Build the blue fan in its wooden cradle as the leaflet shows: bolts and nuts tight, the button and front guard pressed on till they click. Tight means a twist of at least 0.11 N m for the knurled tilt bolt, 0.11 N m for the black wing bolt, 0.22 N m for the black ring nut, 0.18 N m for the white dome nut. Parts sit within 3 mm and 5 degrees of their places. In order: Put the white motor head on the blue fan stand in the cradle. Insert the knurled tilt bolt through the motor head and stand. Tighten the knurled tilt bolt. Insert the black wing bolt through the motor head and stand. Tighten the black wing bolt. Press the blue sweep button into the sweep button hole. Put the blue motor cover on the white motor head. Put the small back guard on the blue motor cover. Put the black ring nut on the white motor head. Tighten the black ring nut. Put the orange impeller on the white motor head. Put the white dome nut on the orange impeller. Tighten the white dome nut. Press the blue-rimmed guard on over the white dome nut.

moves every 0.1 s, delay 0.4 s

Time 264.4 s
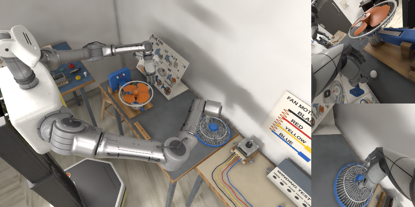C551 R586753437499600500551500586035t513515634i517586635m507547580r489543571e519686348 L491765526500600500473500596045t514480634i525418635m506419635r489418631e409699517

R499499499
hold
hold
hold
L498499499
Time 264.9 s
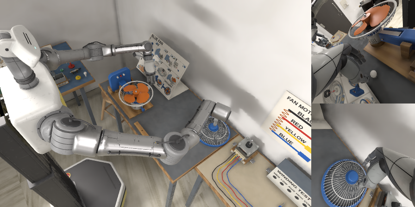C551 R593753435500600500553500585035t513515634i517586635m507547580r489543571e519686352 L491765526500600500473500596045t514480634i525418635m506419635r489418631e409700517

R497499501 L497498499
R497498502 L496498499
R497498501 L497498499
hold
hold
L499507499
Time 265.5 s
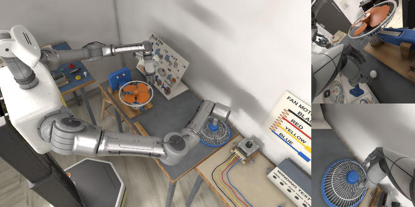C551 R593753435500600500553500585035t513515634i517586635m507547580r489543571e519686352 L490764526500600500473500596045t514480634i525418635m506419635r489418631e408700518

L499516499
L498523499
L498526500
L499527500
L499525499
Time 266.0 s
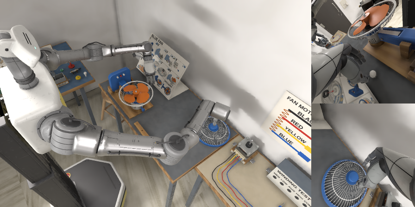C551 R593753435500600500553500585035t513515634i517586635m507547580r489543571e519686352 L490768526500600500473500596045t514480634i525418635m506419635r489418631e409701516

L498518499500500500500
L497511499
L498503498
hold
Lt501496500i500503500m500503500r500504500
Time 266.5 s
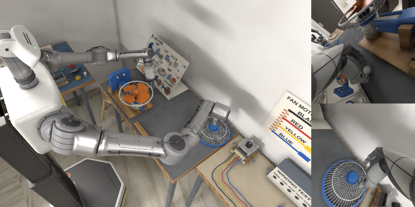C551 R593753435500600500553500585035t513515634i517586635m507547580r489543571e519686352 L491781527500600499473501596045t514480634i525418635m506419635r489418631e418702509

Lt501493500i500507500m500506500r500507500
Lt502490500i500510500m500509500r500510500
Lt502488500i500511500m500511500r500510500
Lt502488500i500505500m500506500r500505500
Lt501495500i500505500m500505500r500505500
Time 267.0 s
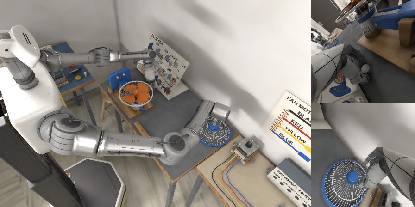C551 R593753435500600500553500585035t513515634i517586635m507547580r489543571e519686352 L491782527500600500473500596041t514479634i525421635m506421635r489421631e421700507

Lt500496499i500502500m500500499r500505500
L496500496t501490497i499506498m500501499
Lt502483495i499509497m500502499
Lt502481495i499509497m500503499
Lt501483495i499511497m500504499r500501500
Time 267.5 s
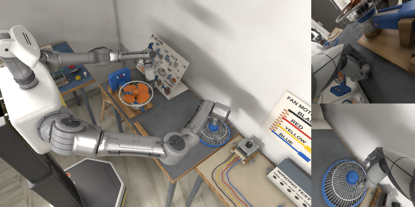C551 R593753435500600500553500585035t513515634i517586635m507547580r489543571e519686352 L491782527500600500473500596025t515472635i525430636m506432635r489432631e421700507

Lt501483496r500502500
Lt501483496i498512497
Lt501484496
Lt501484495
L496494497t501484495
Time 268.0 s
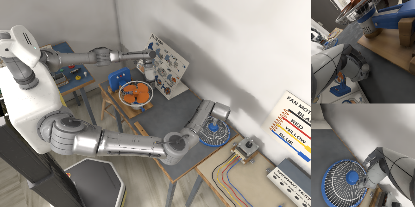C551 R593753435500600500553500585035t513515634i517586635m507547580r489543571e519686352 L491782527500600500473500596021t515469634i525430635m506434634r489436631e421700507

L496485497t501483495
L495471496500498499500t501484496
L494459491500494499500t501485496i499513496
L492449487500488500500t501485496e457502528
L491444483499482500500t500484496e457498526
L490442481499477500500t500484496
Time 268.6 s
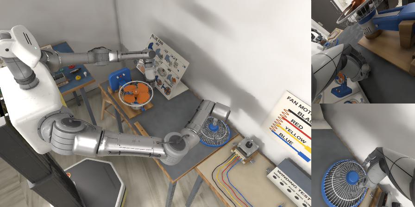C551 R593754435500600500553500585035t513515634i517586635m507547580r489543571e519686352 L491779526500600500473500596021t515469634i525430636m506434634r489437631e413703512

L491442480498474500500t500484496
L490446476498474499500t500485496
L487453469499476499500t500485496
L485465466499473500500t500485496
L486478467499466500500t500485496
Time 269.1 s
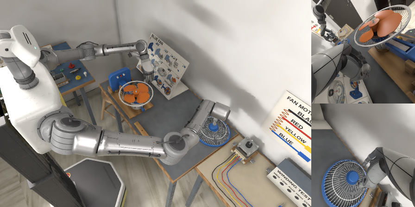C551 R593753435500600500553500585035t513515634i517586635m507547580r489543571e519686352 L487752519500600501447499585021t515469634i526430636m506434634r489437631e389703526

L487489469499461500500t500485496
L488495470499459500500t500485496e490530484
L489499470499458499500t500485496e500536477
L489500469500458499500t500485496e509537473
L487501467500460500500t500485496
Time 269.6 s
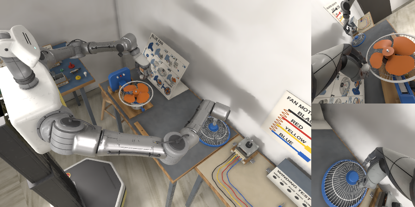C551 R593753435500600500553500585035t513515634i517586635m507547580r489543571e519686352 L481734504500600501411500546021t515469634i526430636m506434634r489437631e375707528

L486502465500462500500t500485496
L488504470500471500500t500485496
L493508481501485501500t500485496
L497510492501495502500t500485496
Lt500485496
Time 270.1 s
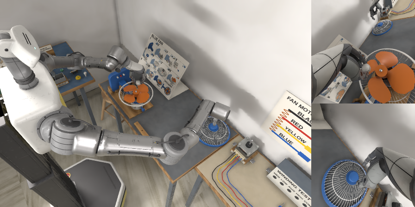C551 R593753435500600500553500585035t513515634i517586635m507547580r489543571e519686352 L475734488501600500403501476021t515469634i526430636m506434634r489437631e379724514

Lt500485496
Lt500485496
Lt500485496i497513496
Lt500485496
Lt500485496
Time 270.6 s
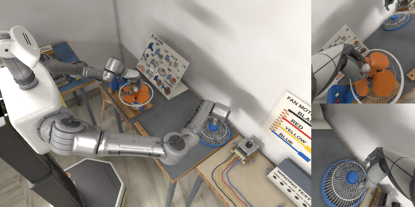C551 R593753435500600500553500585035t513515634i517586635m507547580r489543571e519686352 L473737482500600500410500457021t515469634i526430636m506434634r489437631e381728509

Lt500485496
Lt500485496m500502500
L499500501t500485496
Lt500485496
Lt500485496m500502499
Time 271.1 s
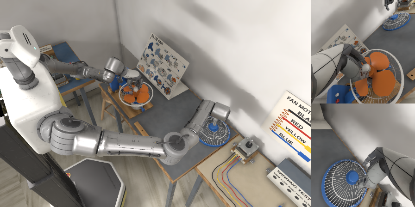C551 R593753435500600500553500585035t513515634i517586635m507547580r489543571e519686352 L473737482500600500410500457021t515469634i525430636m506434634r489437631e382728509

Lt500485496
Lt500485496
L499500500t499489497i499511496m500500499
L499503501500500499500t499490498
L498507502499500499500t499490498
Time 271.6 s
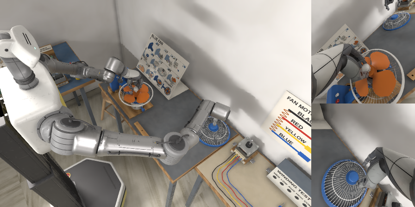C551 R593753435500600500553500585035t513515634i517586635m507547580r489543571e519686352 L473737482500600500410500457021t515469634i525430636m506434634r489437631e381728509

L498508501t499490497
L498507500t499488497i499509498m500500501
Lt499488497
L499502500t499488497i498510497
Lt499488496i498512496m500502499
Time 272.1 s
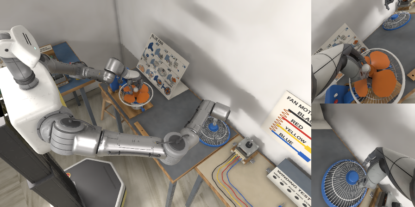C551 R593753435500600500553500585035t513515634i517586635m507547580r489543571e519686352 L473740482500600499410500457022t515470635i525431635m506434634r489437631e379729508

Lt499487496
L499500500500503500500t499485496i498513496
L499500500500523500500t499485496i498512496
L500500501500545500500t499486497
L500500501499557499500t499486497i499512497
L500500501499558499500t499487497i499511497
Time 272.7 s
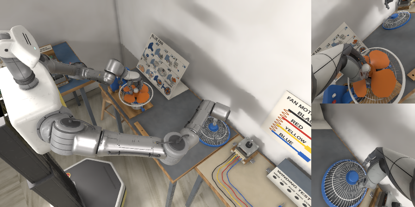C551 R593753435500600500553500585035t513515634i517586635m507547580r489543571e519686352 L473741482501600499409500458021t515470634i525431635m506434634r489437631e378730508

L501500501499558500500t499487497
L501500500499558500500t498488497e519456523
L501500500498558500500t498488497
L501500499498559500500t498488497e542474503
L501500499499559500500t498488497
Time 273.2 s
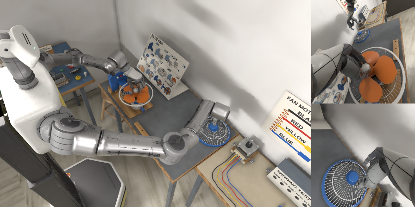C551 R593753435500600500553500584035t513515634i517586635m507547580r489543571e519686352 L474741482499600501412499547021t515469634i525430635m506434634r489437631e373710526

L501500498499559500500t498488497
L500500498500559500500t498489497
L500500497500559501500t498489497
L499500497500560501500t498489497e556466482
L499500497501555501500t498491498i499509498e551451486
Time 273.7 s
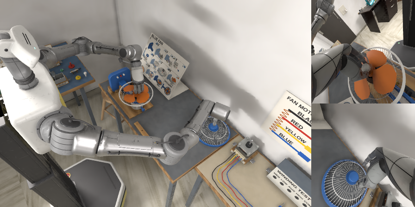C551 R593753435500600500553500585035t513515634i517586635m507547580r489543571e519686352 L474741482500600500496500600021t515469634i525430636m506434634r489437631e393697527

L499499499501534500500t499497499i500503499m501500500e533459492
L499499500501507500500t500500499i500499500m500499500e512479498
L499500501500477500500t500501500r500499500
L498499502500455500500i499499500m499499500r500498500
L497499502500445500500t500501500i500499500m500498500e458504524
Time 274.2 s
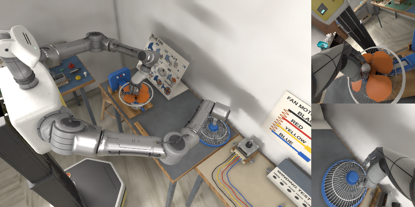C551 R593753435500600500553500585035t513515634i517586635m507547580r489543571e519686352 L474741480499600500577500564022t515469634i525429636m506434634r489437631e415680521

L497499502500442499500t500503500i500497500m500496500r500496500
L497499500499442499500t499505500i500495500m500493501r500492500
L497498500499441499500i500496500m500493501r500490500e448499520
L498499501500442499500t500502500i500498500r500491500
L498499500500445498500e459512508
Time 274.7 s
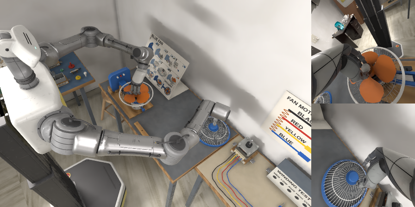C551 R593753436500600500553500585035t513515634i517586635m507547580r489543571e519686352 L474741481499600501516499599027t515472634i525427636m506431634r489434631e400680530

L498499498499445498500m500499500e461541498
L497499498499443498500
L498499499500442498500e483557482
L499498499501441498500t500498500i500502500m500501500r500501500
L500498499501441498500t501495500i500506500m500504500r500505500
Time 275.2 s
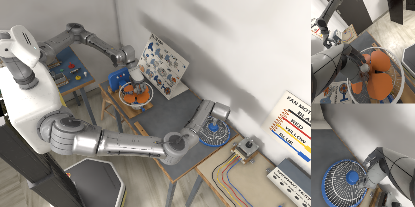C551 R593753435500600500553500585035t513515634i517586635m507547580r489543571e519686352 L474741481498600500424498565036t514475634i525423636m506424635r489423631e377685536

L500498499502444499500m500508500
L499499499502460499500t501496500i500506499m500504500r500505500
L499499499502481500500t501496500i500506499m500505500r500505500
Lt500498500i499502500m501500500r500507500
L499499500501504500500t500493498i499504499m500501499r500505500
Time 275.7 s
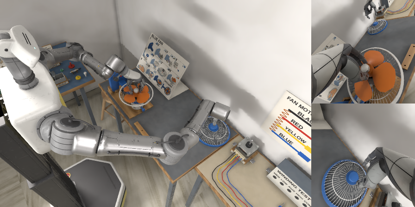C551 R593753435500600500553500585035t513515634i517586635m507547580r489543571e519686352 L473741482500600498405500469028t515472634i525428636m506428635r489427631e378711524

L499499500500524500500t501487497i499507498m500502499
L499500500500545500500t501486496m500503499e475466527
L498499501500556499500t501486496i499508498m500504499r500501500
L498499501499558499500t501486497r500502500
L499499500499558500500t501487497i499509498m500505499
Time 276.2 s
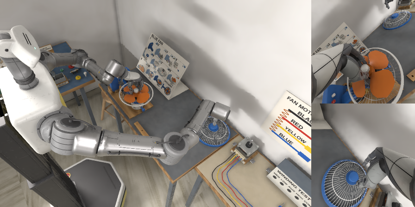C551 R593753435500600500553500585035t513515634i517586635m507547580r489543571e519686352 L473741481500600500406500466024t515470634i525431635m506430635r489434631e379712523

L500499501499557500500t501488497
L500500501498556500500t501488497e528461507
L499499501498555500500t501487496
L499499500498557500500t500488496
L499499500499559501500t500488497
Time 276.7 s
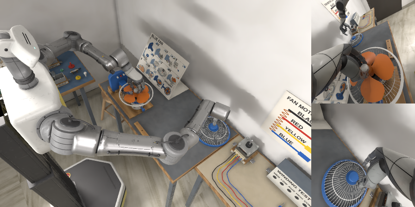C551 R593753435500600500553500584035t513515634i517586635m507547580r489543571e519686352 L473741481500600501421499562022t515469634i526431636m506430635r489436631e376687536

L499499499500559501500t500488497
L499499498500559501500t500488497
L499499499500559501500t500488497
L499499499501559501500t500489497i498508497e551494471
L499499499501542501500t500495499i499504499m500502499
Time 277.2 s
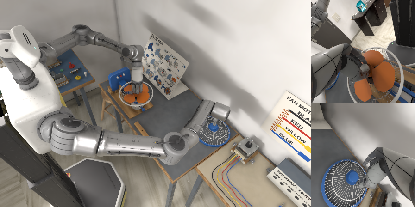C551 R593753436500600500553500585035t513515634i517586635m507547580r489543571e519686352 L473741482501600500510500599022t515469634i526430636m507430635r489436631e397681532

L499499499501516501500t500499500i500499500m500499500
L498499500501486501500t500501500r500499500
L498499500501461500500i500499500m500499500
L497499501500446500500t500501500i500499500m500499500r500498500e461505522
L497499501500442500500t500501500i500498500m500498500r500497500
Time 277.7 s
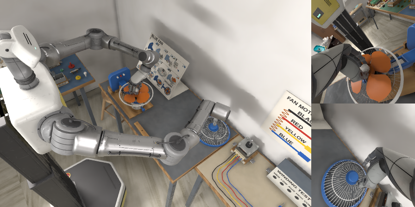C551 R593754435500600500553500585035t513515634i517586635m507547580r489543571e519686352 L474741481500600499577501564024t515470634i525430636m506430635r489436631e415679522

L498499500499441499500t499505500i500494500m500494500r500493500
L498499500499442499500t499504500r500491500e451501519
L498499501500443499500i499497500r500490500
L498499500500444499500m500499500r500494500e458506510
L498499498499444498500e460530501
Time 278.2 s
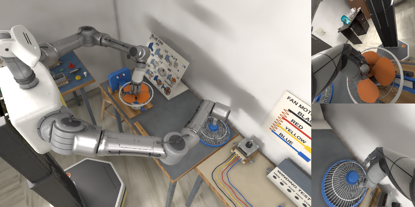C551 R593753435500600500553500585035t513515634i517586635m507547580r489543571e519686352 L474741482499600501501499600030t515472634i526426636m507427636r489432631e395681532

L498499497499443498500
L498499498500442498500e481553484
L500498498501442498500t500499500i500502500m500501500
L500499498501442498500t501496500i500505500m500504500r500504500
L500499498501442499500t501495500i500506500m500505500r500505500
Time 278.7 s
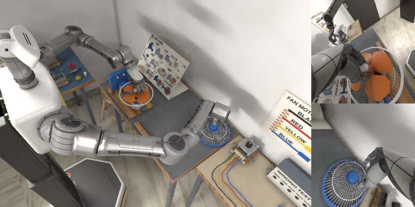C551 R593753435500600500553500585035t513515634i517586635m507547580r489543571e519686352 L473741482498600500416499554036t514475634i525423636m507423636r489423631e375689535

L499499499501454499500t501495500i500506500m500506500r500505500
L499499499502475499500t501496500i500506500m500506500r500505500
L499500500502492500500t500501500i500502500m500502500r500505500
L499499500501501501500t500495499i499504499m500501499r500506500
Lt501489497i499506497m500501498
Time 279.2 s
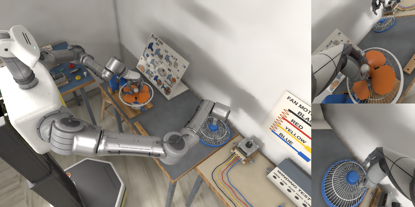C551 R593753435500600500553500585035t513515634i517586635m507547580r489543571e519686352 L473741481501600498408500461027t515471634i525429636m507428636r489428631e379713523

Lt501485496i499508497m500503498
Lt501486496
Lt501487497i499509498r500501500
Lt501487497
Lt501487497
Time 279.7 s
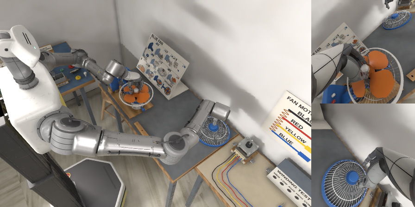C551 R593753435500600500553500585035t513515634i517586635m507547580r489543571e519686352 L473741481500600500410500456023t515469634i525430635m507430635r489435631e381714521

Lt501487496m500504499
Lt501487496
Lt501487496
Lt501487496m500503499
Lt501487496
Lt501487496
L499498500500506500500t501487497
L499499500500526500500t501487497
L499499500500546500500t501487497e476464528
L498499501500557499500t501486497
L498499501499559499500t501487497
L499499501498558500500t501487497
L500499501498556500500t500488497i499509497
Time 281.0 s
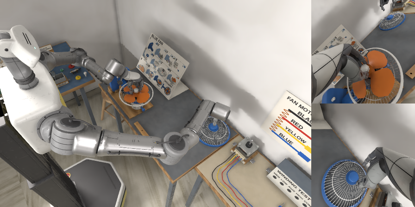C551 R593753435500600500553500585035t513515634i517586635m507547580r489543571e519686352 L473741481500600500402500478022t515470634i525431636m507431635r489436631e376707527

L500499501499555500500t500488496e530465505
L500499501499556500500t500488496
L500498499498558501500t500488497
L500498499499558501500t500488497
L499498499499559501500t500488497
